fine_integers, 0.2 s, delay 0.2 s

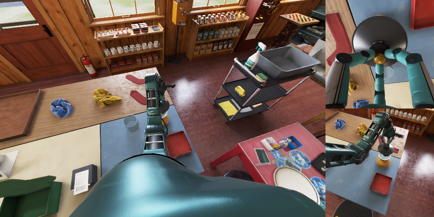R 604 -158 1080, 0 0 -100, -76 65 0, 24, tips 0 -20 152, 18 10 152, -18 10 152. Camera 100 -23 1710, 55 -18 -81, -31 -95 0
60426,-15790,107973,-13188,28502,39,2438,0,-2024,15183,1786,1031,15215,-1784,1030,15218

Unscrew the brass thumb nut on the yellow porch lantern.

60464,-15721,107968,206,31387,27,2940,0,-2300,15185,2052,1169,15210,-2009,1173,15194
